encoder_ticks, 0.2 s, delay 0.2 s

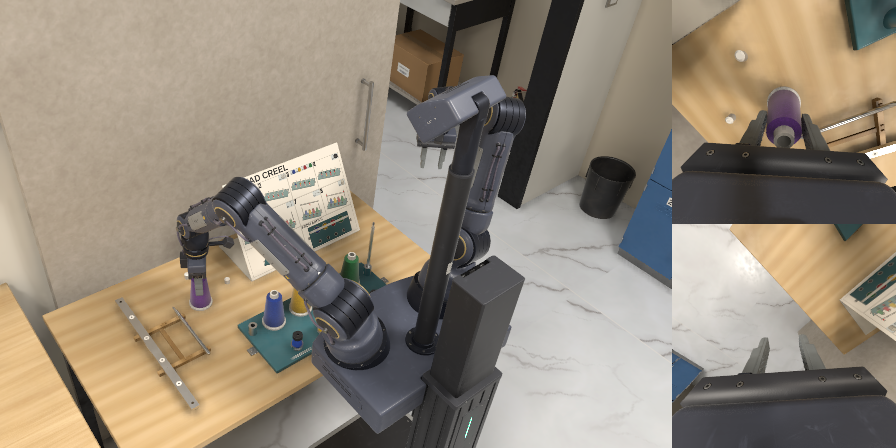R joints -10 9 -36 96 -14 68 19, 388 -411 281, 0 0 -100, 64 77 0, 43. L joints 11 45 -5 86 -22 47 60, 522 328 76, 0 0 -100, -87 50 0, 49. Torso joints 574. Base. Camera -703 925 1436, 57 -51 -64, -62 -78 7
1935,2155,1643,3140,1890,2824,2268,43,2176,2556,1990,3023,1798,2578,2729,49,574,0,0,2048

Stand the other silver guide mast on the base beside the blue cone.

1936,2155,1643,3141,1890,2823,2268,43,2162,2524,1991,3028,1803,2609,2730,33,574,0,0,2048
